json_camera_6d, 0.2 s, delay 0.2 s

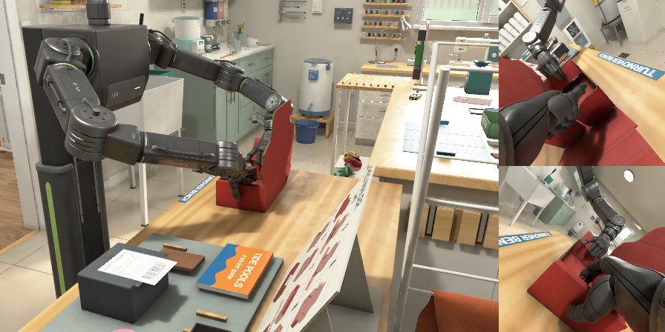R -24 66 1239, 10 80 59, 31 -59 75, 40, tips 12 13 105, 20 65 105, 5 65 105, -9 35 49, -18 33 48. L 43 6 1431, -5 94 33, 32 -30 90, 0, tips 54 -80 67, 19 -41 59, 5 -42 62, -10 -39 57, -24 -38 51. Base. Camera 535, 2 -94 -34
{"right": {"position": [-0.024, 0.066, 1.239], "rotation": [-0.947, -0.107, 0.304, 0.307, -0.588, 0.748], "gripper": 0.040, "thumb": [0.012, 0.013, 0.105], "index": [0.020, 0.065, 0.105], "middle": [0.005, 0.065, 0.105], "ring": [-0.009, 0.035, 0.049], "little": [-0.018, 0.033, 0.048]}, "left": {"position": [0.043, 0.006, 1.431], "rotation": [-0.946, -0.150, 0.288, 0.321, -0.302, 0.898], "gripper": 0.000, "thumb": [0.054, -0.080, 0.067], "index": [0.019, -0.041, 0.059], "middle": [0.005, -0.042, 0.062], "ring": [-0.010, -0.039, 0.057], "little": [-0.024, -0.038, 0.051]}, "base": [0.000, 0.000, 0.000]}

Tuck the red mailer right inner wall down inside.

{"right": {"position": [-0.026, 0.076, 1.236], "rotation": [-0.946, -0.127, 0.298, 0.324, -0.410, 0.853], "gripper": 0.025, "thumb": [0.012, 0.021, 0.103], "index": [0.020, 0.059, 0.104], "middle": [0.005, 0.060, 0.104], "ring": [-0.009, 0.034, 0.053], "little": [-0.017, 0.033, 0.047]}, "left": {"position": [0.042, 0.017, 1.437], "rotation": [-0.945, -0.162, 0.284, 0.323, -0.319, 0.891], "gripper": 0.000, "thumb": [0.054, -0.080, 0.067], "index": [0.018, -0.041, 0.062], "middle": [0.004, -0.042, 0.062], "ring": [-0.010, -0.038, 0.059], "little": [-0.024, -0.038, 0.051]}, "base": [0.000, 0.000, 0.000]}
